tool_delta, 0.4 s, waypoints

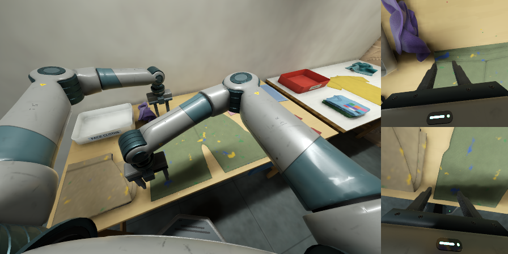R -144 542 184, 0 100 0, 93 0 37, 83. L -168 548 582, 0 100 0, 93 0 37, 50. Base. Head 5 48. Camera 1405, 0 75 67, 100 0 0

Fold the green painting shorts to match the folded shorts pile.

R500500527501501500467 L500501521500500501500 B500500500
